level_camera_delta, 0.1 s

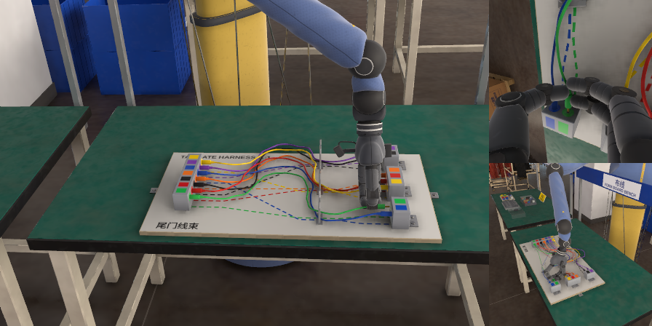R 254 841 1130, 0 93 -36, 13 36 92, 0, tips 0 -14 160, 15 3 161, -15 10 161. Base. Camera 882, -3 52 85, 100 6 0

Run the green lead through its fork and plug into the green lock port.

R509500499500500500500t500510493i500493495m500491495 B500500500
